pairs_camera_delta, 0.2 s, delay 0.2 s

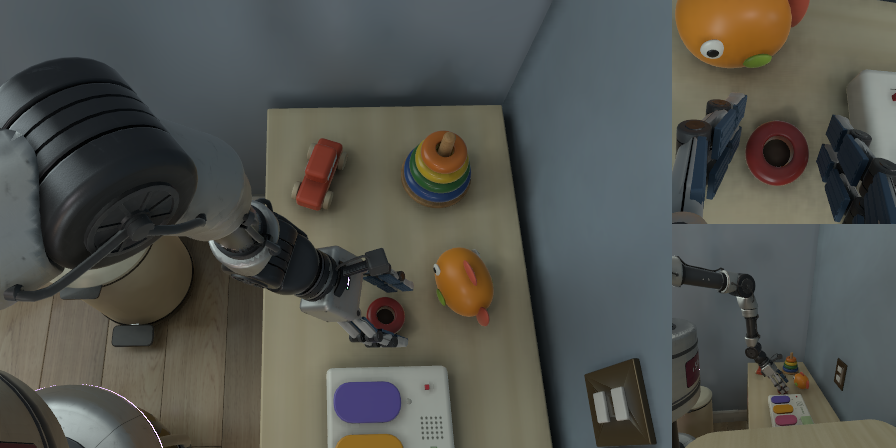R 78 126 849, 64 37 67, -15 92 -37, 70. Camera 879, 1 -37 -93

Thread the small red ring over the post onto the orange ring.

position x=+0 y=+3 z=+7 rotation rx=+0.1 ry=+0.0 rz=+0.0 grip=-27
